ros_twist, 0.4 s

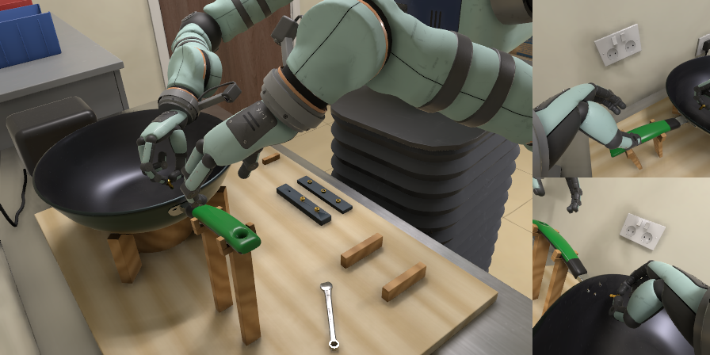R 586 -51 1018, 30 48 -83, 91 11 39, 0, tips 15 30 91, 15 47 93, 6 37 56. L 603 121 1114, -5 -45 -89, -99 10 0, 46, tips 12 -10 105, 18 -69 105, 3 -69 105. Base. Camera 832 484 1397, -52 -65 -56, -75 66 -7

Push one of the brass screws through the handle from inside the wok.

right_twist: {linear: {x: 0.007, y: 0.040, z: -0.025}, angular: {x: 0.02, y: 0.05, z: -0.01}}
right_gripper: {position: 0.001}
right_thumb: {thumb_x: 0.000, thumb_y: 0.000, thumb_z: 0.000}
right_index: {index_x: 0.000, index_y: 0.000, index_z: 0.000}
right_middle: {middle_x: 0.000, middle_y: 0.000, middle_z: 0.000}
left_twist: {linear: {x: 0.000, y: 0.000, z: 0.000}, angular: {x: 0.00, y: 0.00, z: 0.00}}
left_gripper: {position: 0.046}
left_thumb: {thumb_x: 0.000, thumb_y: 0.000, thumb_z: 0.000}
left_index: {index_x: 0.000, index_y: 0.000, index_z: 0.000}
left_middle: {middle_x: 0.000, middle_y: 0.000, middle_z: 0.000}
cmd_vel: {linear: {x: 0.000, y: 0.000}, angular: {z: 0.000}}
